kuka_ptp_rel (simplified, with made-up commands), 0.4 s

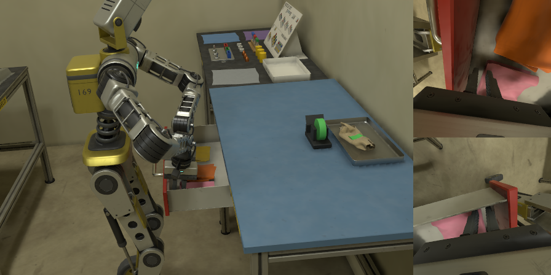R joints 59 66 -106 131 58 -67 -18, 216 -231 811, -15 4 -99, -99 2 15, 17. L joints 60 -4 -104 95 65 -72 13, 221 -128 809, -14 -15 -98, 99 -2 -13, 17. Torso joints 462. Base. Camera 239 -1640 1713, 6 90 -44, 99 -9 -6

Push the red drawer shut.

R: PTP_REL {A1 -0.04, A2 0.32, A3 0.07, A4 0.34, A5 -0.41, A6 0.11, A7 0.12}
L: PTP_REL {A1 0.13, A2 0.06, A3 0.14, A4 0.33, A5 0.08, A6 -0.21, A7 0.17}
